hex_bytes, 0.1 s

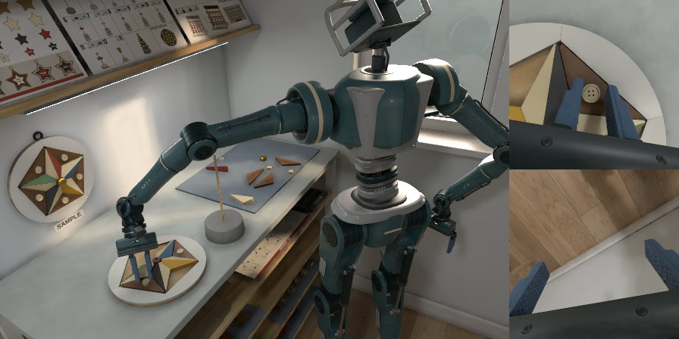R 644 1067 1235, -2 100 0, -61 -1 79, 110. L -384 794 845, 15 84 -52, -96 0 -28, 26. Base. Camera 1700, -4 48 88, 100 8 0

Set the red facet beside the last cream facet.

8008008008008008000008297F475F82A7E77DAC48800800800
